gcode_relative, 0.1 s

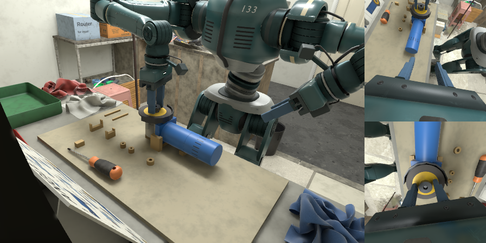R 387 -58 124, 0 0 -100, 96 27 0, 40. L 324 259 197, 0 -71 -71, -100 0 0, 52. Base. Camera 875 406 438, -71 -52 -47, -62 78 7

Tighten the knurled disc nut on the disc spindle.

T1 G91 G1 X0.0 Y0.0 Z0.0 A0.0 B0.0 C11.7 S39.8
